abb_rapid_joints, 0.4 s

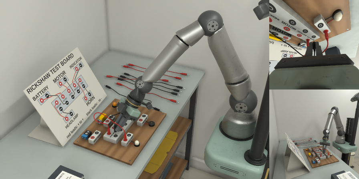R joints -4 23 27 119 38 10 -64, 497 304 81, 34 48 -81, -82 57 0, 10. Torso joints 440. Camera -100 1265 1048, 39 -73 -56, -89 -46 -2
MoveAbsJ [-4.1,22.6,27.1,119.5,38.0,10.0,-64.2], vmax, fine, tool0;
g_MoveTo 10.3;
Set_torso [439.7];

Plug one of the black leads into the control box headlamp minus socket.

MoveAbsJ [-4.0,23.0,27.2,119.4,37.7,10.0,-64.4], vmax, fine, tool0;
g_MoveTo 0.0;
